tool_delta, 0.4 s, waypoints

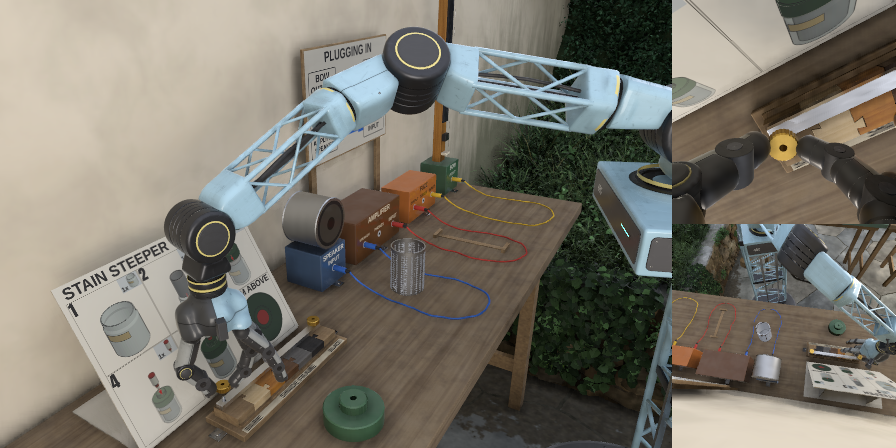R -211 609 745, 1 100 0, 89 -1 45, 20, tips 0 -23 176, 30 94 177, 0 20 178, -30 94 176. Camera 690, -1 40 92, 100 3 0

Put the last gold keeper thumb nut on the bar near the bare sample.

R499498501502501501486t500509497i500501500m500484494
